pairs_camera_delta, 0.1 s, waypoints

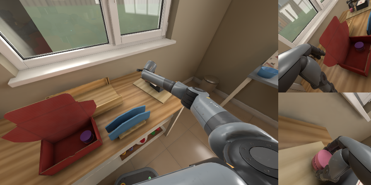R 84 -131 859, 1 65 76, 20 -74 64, 52, tips 17 14 123, 27 87 128, 6 78 125, -16 82 121. L -487 186 224, -1 65 76, -4 76 -65, 96, tips 17 13 122, 29 -106 123, 6 -107 125, -18 -107 121. Base. Camera 565, 0 -70 -71

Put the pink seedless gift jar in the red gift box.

R: position x=+0 y=-21 z=-23 grip=-14 thumb thumb_x=+0 thumb_y=+15 thumb_z=-2 index index_x=+1 index_y=+2 index_z=-1 middle middle_x=+0 middle_y=-12 middle_z=-3 ring ring_x=+0 ring_y=+0 ring_z=+0 | L: position x=+0 y=+0 z=+0 rotation rx=+0.7 ry=-0.3 rz=+0.1 thumb thumb_x=+0 thumb_y=+0 thumb_z=+0
